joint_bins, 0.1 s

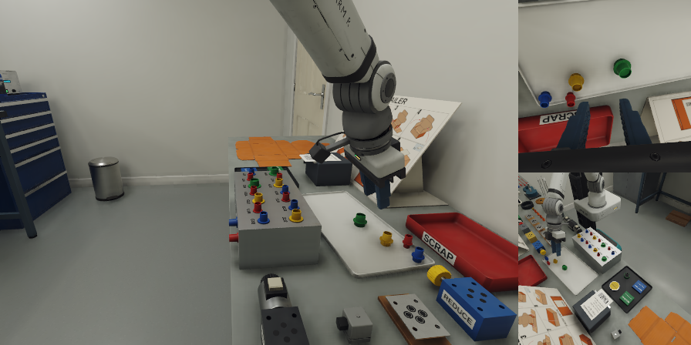R joints 58 31 94 -1 28 28, 408 -562 901, 23 -38 -90, 97 12 20, 33. Torso joints 395. Base. Camera -20 -276 1114, 93 -12 -34, -13 -99 1

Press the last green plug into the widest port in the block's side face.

126 138 110 128 150 132 78 128 128 128 128
